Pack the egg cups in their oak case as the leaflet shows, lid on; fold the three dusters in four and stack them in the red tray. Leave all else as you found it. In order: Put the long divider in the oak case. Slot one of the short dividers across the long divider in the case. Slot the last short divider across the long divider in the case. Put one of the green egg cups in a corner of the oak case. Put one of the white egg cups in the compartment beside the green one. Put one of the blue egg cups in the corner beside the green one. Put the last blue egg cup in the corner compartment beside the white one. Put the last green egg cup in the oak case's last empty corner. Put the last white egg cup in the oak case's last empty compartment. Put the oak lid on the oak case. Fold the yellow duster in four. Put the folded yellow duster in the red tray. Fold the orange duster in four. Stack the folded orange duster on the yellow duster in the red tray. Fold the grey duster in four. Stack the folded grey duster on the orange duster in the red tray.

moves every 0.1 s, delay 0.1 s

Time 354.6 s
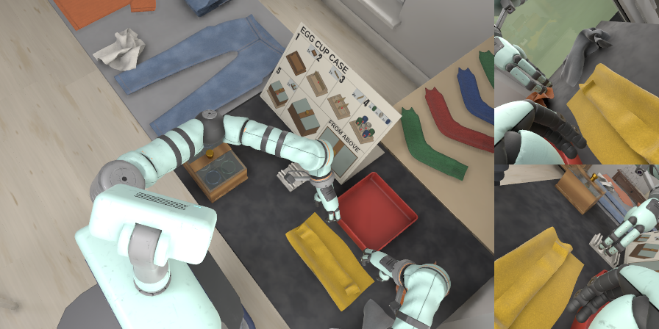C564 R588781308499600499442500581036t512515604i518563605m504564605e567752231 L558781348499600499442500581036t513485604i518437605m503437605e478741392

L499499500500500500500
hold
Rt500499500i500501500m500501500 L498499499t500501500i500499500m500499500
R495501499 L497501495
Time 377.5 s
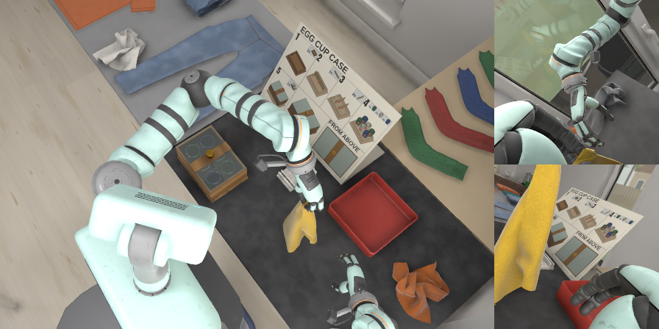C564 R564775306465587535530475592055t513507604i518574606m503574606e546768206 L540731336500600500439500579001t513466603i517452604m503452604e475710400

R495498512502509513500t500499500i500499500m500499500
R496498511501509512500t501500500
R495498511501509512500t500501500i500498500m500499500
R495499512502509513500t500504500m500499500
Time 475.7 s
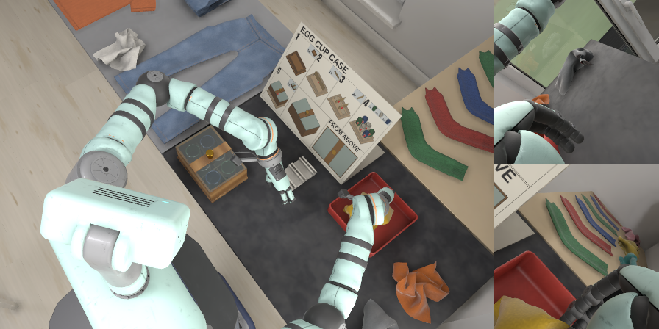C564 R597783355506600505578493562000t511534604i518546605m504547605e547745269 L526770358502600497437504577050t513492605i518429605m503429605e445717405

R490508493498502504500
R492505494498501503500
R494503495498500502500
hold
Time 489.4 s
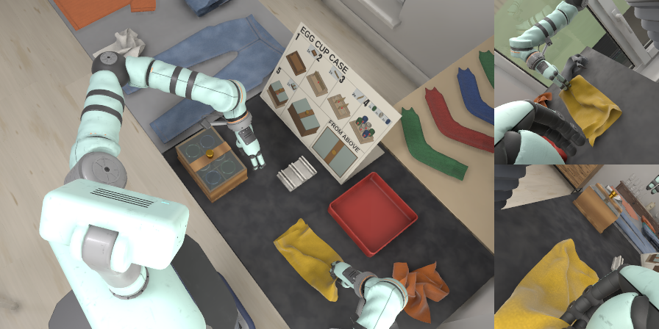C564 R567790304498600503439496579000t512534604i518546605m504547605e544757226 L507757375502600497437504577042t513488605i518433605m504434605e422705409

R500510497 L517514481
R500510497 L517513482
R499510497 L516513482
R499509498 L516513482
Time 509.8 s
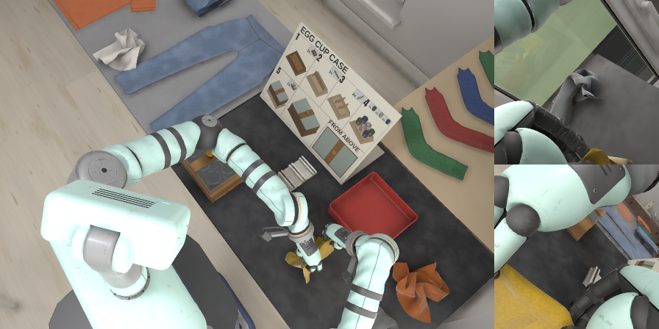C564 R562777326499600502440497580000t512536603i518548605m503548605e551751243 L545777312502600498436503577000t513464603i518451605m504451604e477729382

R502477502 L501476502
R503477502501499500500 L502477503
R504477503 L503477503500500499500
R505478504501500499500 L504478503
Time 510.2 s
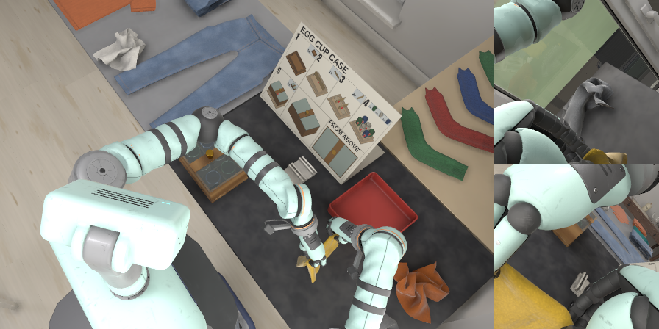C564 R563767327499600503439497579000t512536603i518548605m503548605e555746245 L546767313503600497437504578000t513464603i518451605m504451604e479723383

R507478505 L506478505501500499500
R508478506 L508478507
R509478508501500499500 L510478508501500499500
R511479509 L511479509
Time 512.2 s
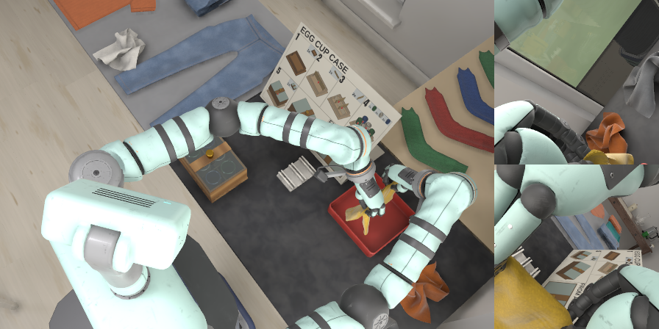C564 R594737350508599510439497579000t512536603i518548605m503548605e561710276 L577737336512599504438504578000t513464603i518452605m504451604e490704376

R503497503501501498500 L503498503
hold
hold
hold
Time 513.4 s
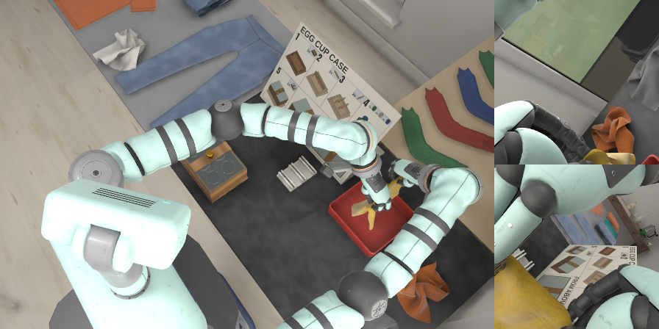C564 R597736353510599512439497579000t512536603i518548605m503548605e560705280 L580736339513599505437504578000t513464603i518452605m504451604e492703374

L501500501500500500500 B523500500
B519500500
hold
hold
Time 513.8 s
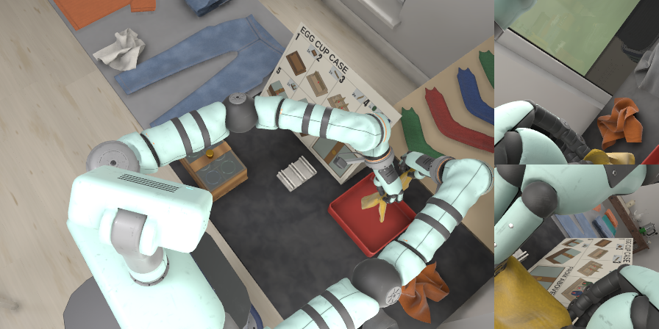C564 R606738359509599511439497579000t512536603i518548605m503548605e566705285 L589737345513599505437504578000t513464603i518452605m504451604e498703379

hold
hold
hold
hold
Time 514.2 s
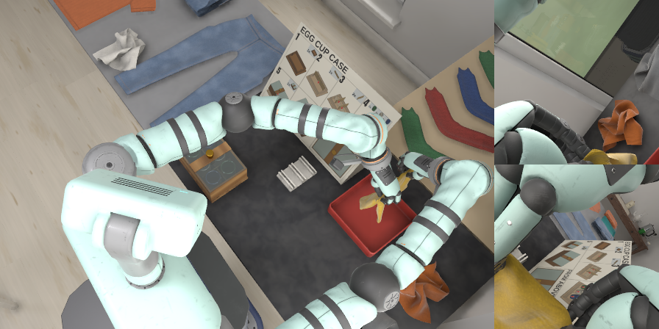C564 R603735357510599512439497579000t512536603i518548605m503548605e566705285 L586735343514599506438504578000t513464603i518452605m504451604e498703379

hold
hold
hold
hold
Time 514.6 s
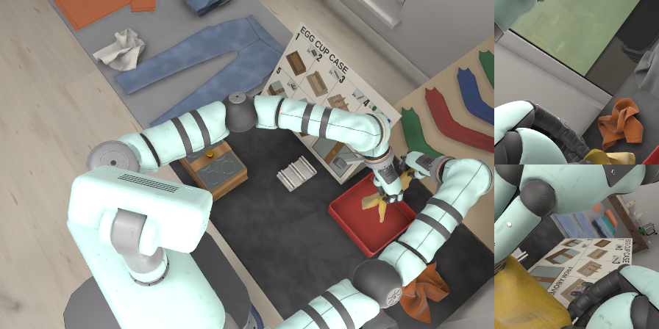C564 R604736358509599511439497579000t512536603i518548605m503548605e566705285 L587736344513599505437504578000t513464603i518452605m504451604e499703379

L498498499
hold
hold
L498499500
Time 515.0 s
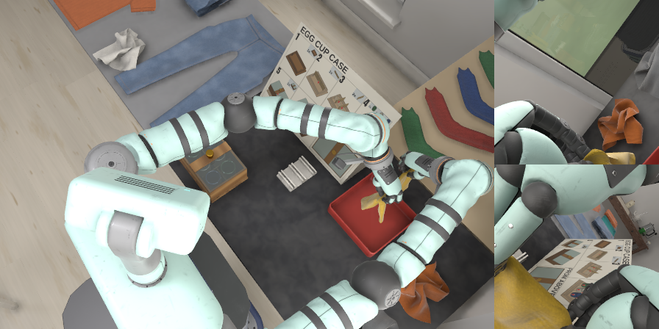C564 R604736358510599512439497579000t512536603i518548605m503548605e566705285 L587736343513599505437504578000t513464603i518452605m504451604e499703379

hold
hold
hold
hold
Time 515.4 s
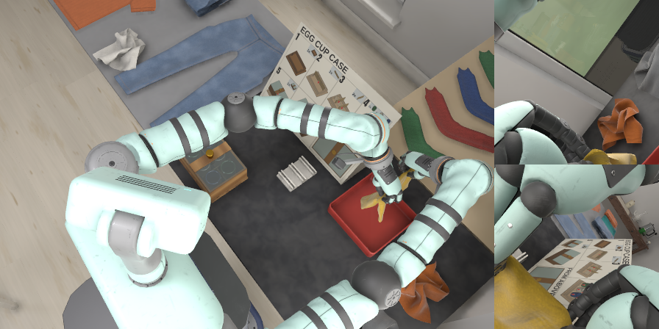C564 R604736358510599512439497579000t512536603i518548605m503548605e566705285 L587736344513599505437504578000t513464603i518452605m504451604e498703379

hold
hold
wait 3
R497500499 L498500499
R498507499e500508504 L499506500e503514498
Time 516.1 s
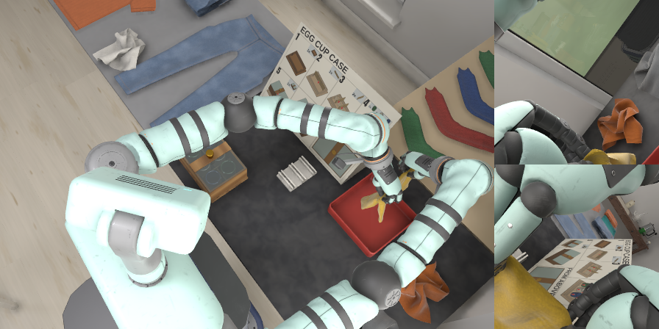C564 R604736358510599512439497579000t512536603i518548605m503548605e566705285 L587736344513599505437504578000t513464603i518452605m504451604e498703379

R498515499e503523504 L499515500e505527499
R499523499e505532503 L499523500500500501500e505534501
R500525500e505532501 L500525500e505533502
R499521500500500500500e506529501 L499521500e504529504
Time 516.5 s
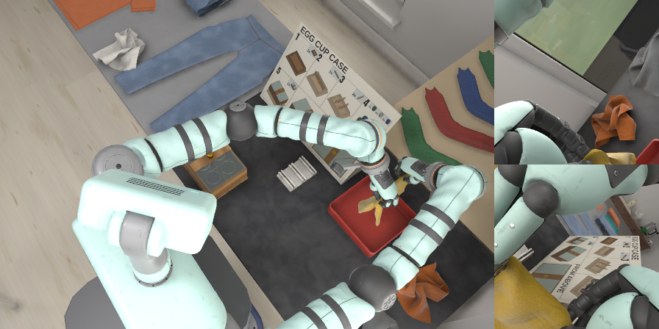C564 R604745358510599511439497579000t512536603i518548605m503548605e567715285 L587745344513599505437504578000t513464603i518452605m504451604e500713380

R498517498e507528501 L498516499e504526506
R497515498e507527500 L497515499e505525506
R497515499e507526500 L498516499e505525506
R498515499e508526500 L498516500e505524506
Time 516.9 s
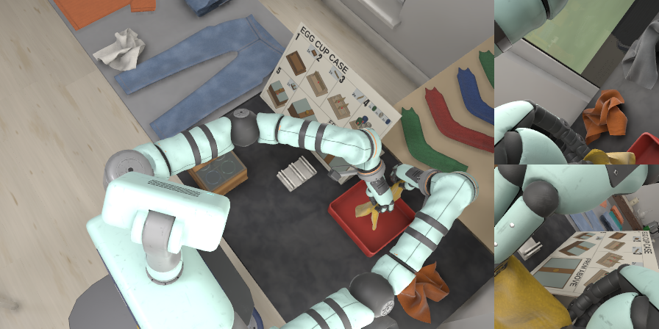C564 R604754358510599511439497579000t512536603i518548605m503548605e571729284 L587754344513599505437504578000t513464603i518452605m504451604e501725382

R498516499e509525499 L498515500e505525507
R498512499e511523498 L498512499e506523507
R498503498e511516498 Le506516506
R497496498e506504499 L498497499500500499500
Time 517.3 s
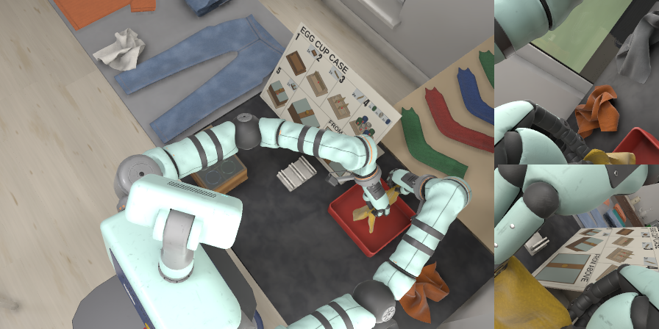C564 R604761358510599511439497579000t512536603i518548605m503548605e575742282 L587761344513599505437504578000t513464603i518452605m504451604e503736386

hold
hold
L497500499
hold
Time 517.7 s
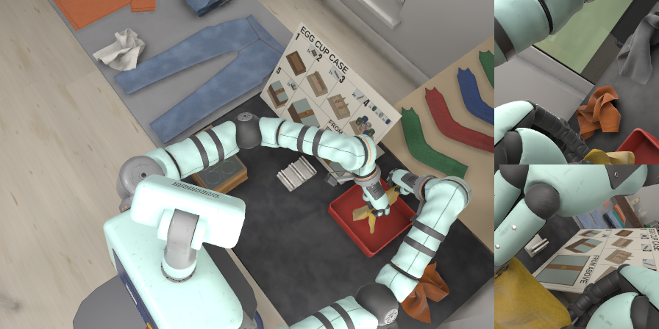C564 R604759357510599511439497579000t512536603i518548605m503548605e577743281 L587759343514599506437504578000t513464603i518452605m504451604e503737387

hold
hold
hold
hold
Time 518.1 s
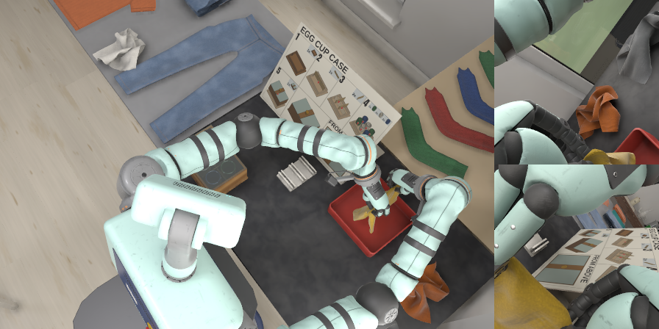C564 R604760358510599511439497579000t512536603i518548605m503548605e577743281 L587760344513599505437504578000t513464603i518452605m504451604e503737387

hold
hold
L499499499
R502499496 L502499496
R506498492 L506499492
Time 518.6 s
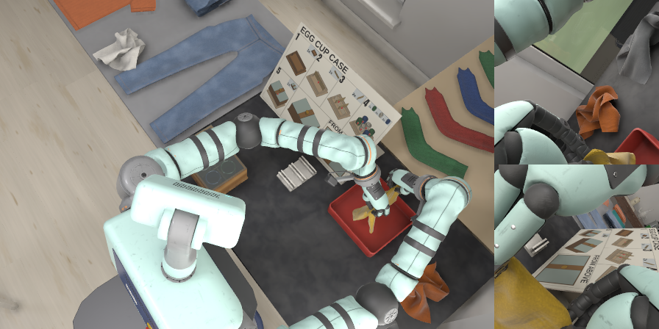C564 R604760358510599511439497579000t512536603i518548605m503548605e577743281 L587760343513599505437504578000t513464603i518452605m504451604e503737387

R509498488 L509499488
R512498485 L511498485
R513499484 L512498484
R512499484 L512498484
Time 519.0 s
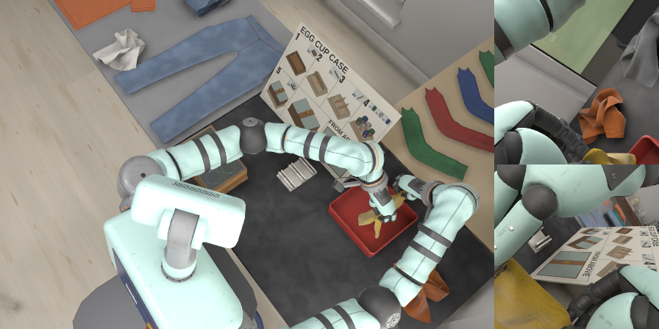C564 R608760353510599511439497579000t512536603i518548605m503548605e578742279 L591760339513599505437504578000t513464603i518452605m504451604e507736382

R511499484 L512499485
R511499485 L511499485
R511498485 L510498485
R510498485 L510498485
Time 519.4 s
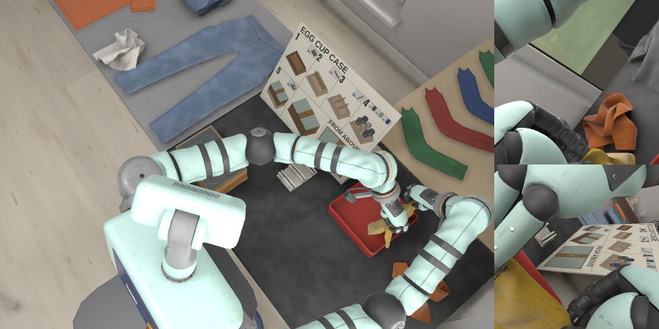C564 R614760346509599512439496579000t512536603i518548605m503548605e580742275 L597760332513599505437504578000t513464603i518452605m504451604e512733373

R510498485 L510499485
R510499485499500501500 L510499485
R510502485 L510502484
R509506485 L509505484
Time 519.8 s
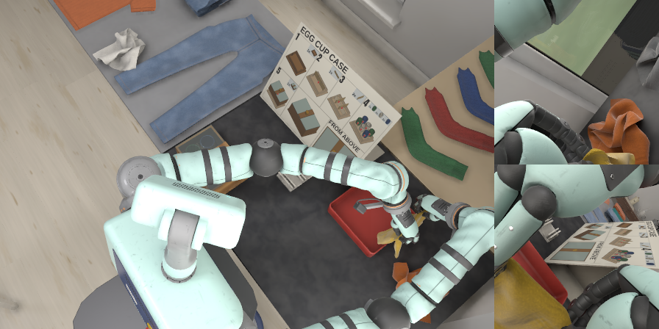C564 R620760340509599511439496579000t512536603i518548605m503548605e581740273 L603760326513599505437504578000t513464603i518452605m504451604e515730363

R505510490 L505509490e504493480
R500512496 L500512497e502497493
R497512501500500499500 L497511502e501502501
R496509503 L495509503500499500500
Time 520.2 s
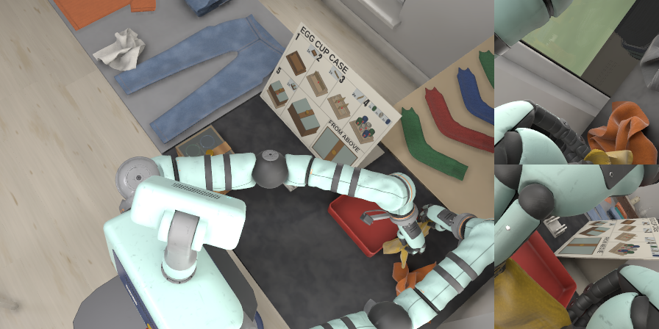C564 R623765335508599511439496579000t512536603i518548605m503548605e581741271 L606765321513599506437504578000t513464603i518452605m504451604e517728356

R497504502 L496504502
hold
hold
hold
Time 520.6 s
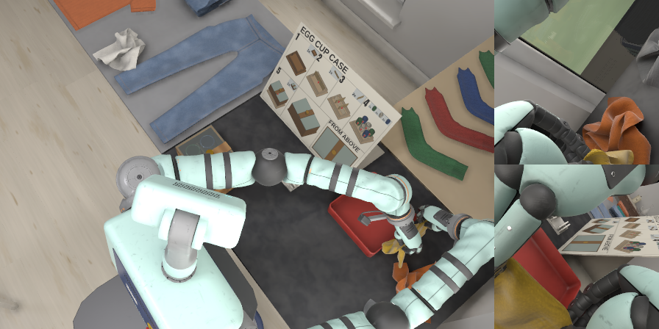C564 R623768336509599511439497579000t512536603i518548605m503548605e581743271 L606768322513599506437504577000t513464603i518452605m504451604e517729357

hold
hold
R497498500 L496498501
L495498501
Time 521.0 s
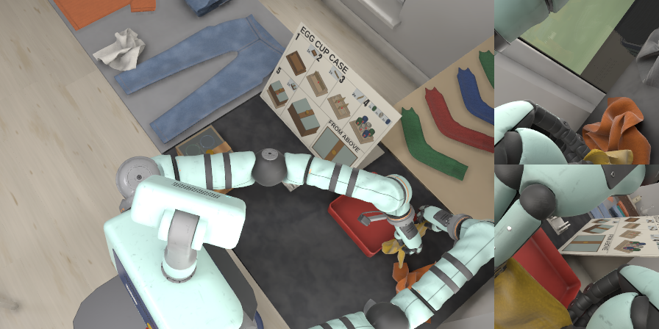C564 R623768336509599511439497579000t512536603i518548605m503548605e581743271 L606768322513599506437504577000t513464603i518452605m504451604e517729357

R497498500
hold
hold
hold
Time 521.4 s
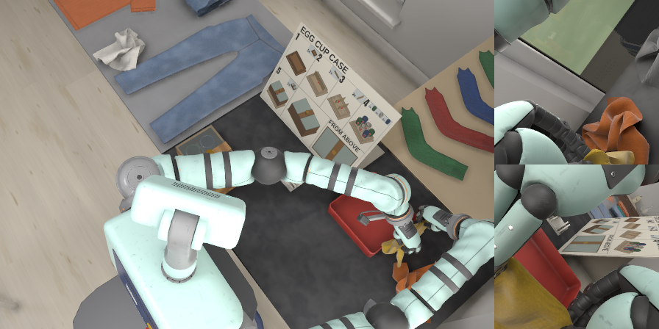C564 R622768336509599511439497579000t512536603i518548605m503548605e581743270 L605768322513599506437504577000t513464603i518452605m504451604e517729359

hold
R496500502 L495500502
R494503505 L493503505
R492505507 L492505508
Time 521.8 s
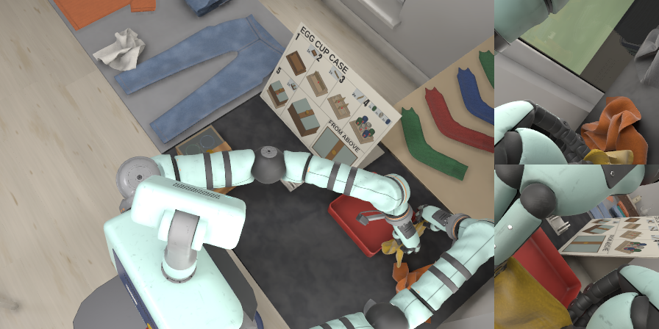C564 R622768337509599511439497579000t512536603i518548605m503548605e581744271 L605768322513599506437504577000t513464603i518452605m504451604e516730359

R491506509 L491507510
R490507510 L490507510
R490507510 L489506510
R490507510 L490506511
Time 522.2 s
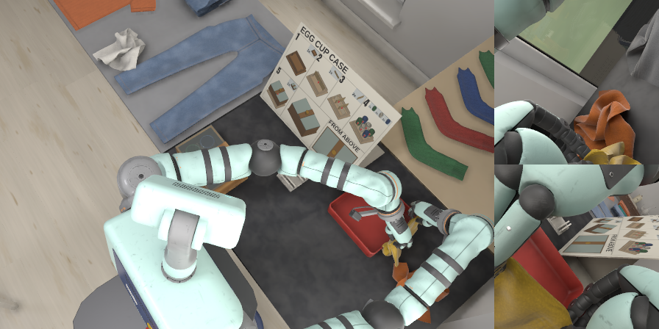C564 R619772341509599511439497579000t512536603i518548605m503548605e579746272 L602772327513599506437504577000t513464603i518452605m504451604e514734366

R490506510 L490506511
R490505510 L490506510
R490505511 L490506511
R490506511 L490506511
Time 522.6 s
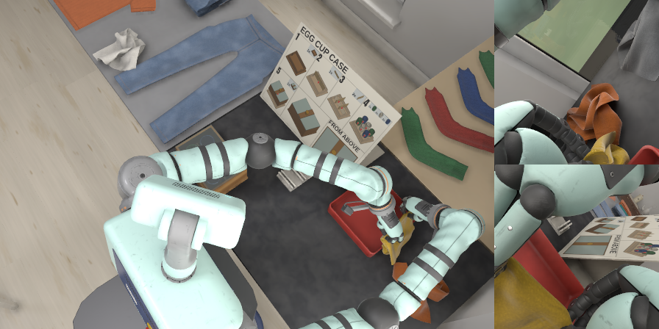C564 R615775346509599511439497579000t512536603i518548605m503548605e578749274 L598776331513599506437504577000t513464603i518452605m504451604e511737373

R490506510 L490506511
R490506510501500500500 L490506511
R491506510 L490506510e494504511
R491505510 L490506511
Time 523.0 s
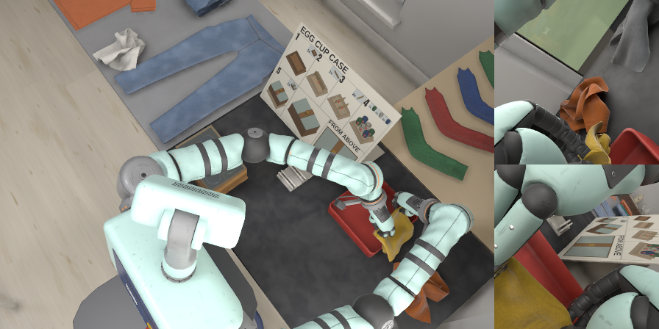C564 R611779351509599512439496579000t512536603i518548605m503548605e576752277 L594779337513599506437504577000t513464603i518452605m504451604e507741380

R490506511 L490506511
R490506511 L490506511
R490506510 L491505511
R490505510 L491506510
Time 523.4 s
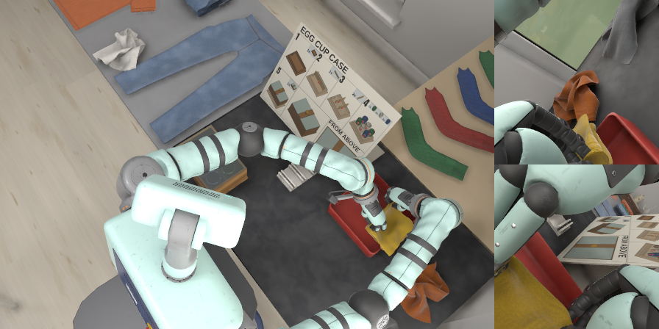C564 R608782355509599512439496579000t512536603i518548605m503548605e574753279 L591782341513599506437504577000t513464603i518452605m504451604e504742384

R491506510 L490506510
R491506510 L490506510
R490506510 L491507511
R491506510 L491506510
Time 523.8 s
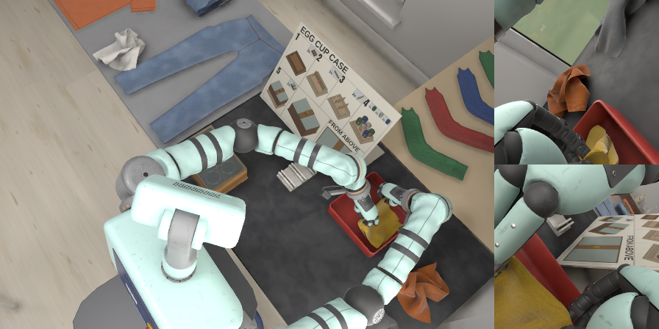C564 R604786360509599512439496579000t512536603i518548605m503548605e572754282 L587786346513599506437504577000t513464603i518452605m504451604e501745388

R491506510 L491507510
R491506509 L491507509
R491507509 L491507510
R490507509 L491507510
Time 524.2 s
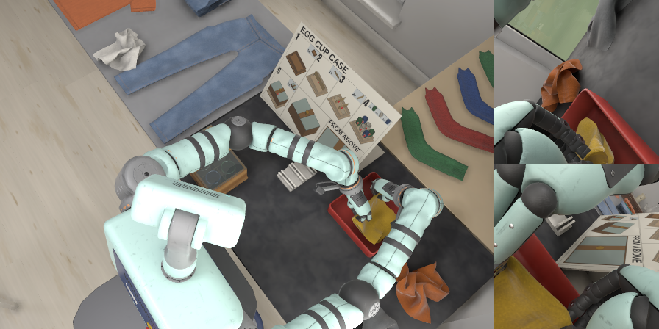C564 R601790364509599511439496579000t512536603i518548605m503548605e570755285 L584790350513599506437504577000t513464603i518452605m504451604e497748391

R491506509 L491506509
R491507509 L491507510
R491507509 L491507509
R493505507 L493505507
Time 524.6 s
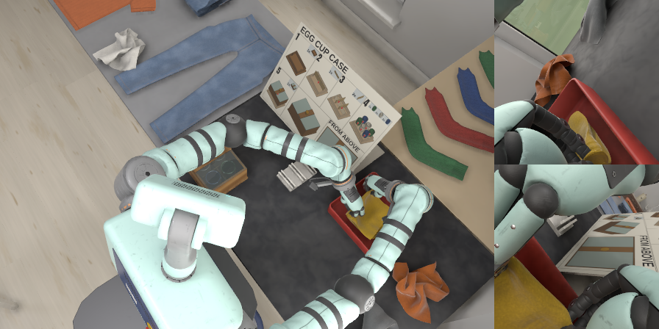C564 R597794369509599511439496579000t512536603i518548605m503548605e568756288 L580794355513599506437504577000t513464603i518452605m504451604e493750394

R495502504 L495503505
R497500501
hold
hold
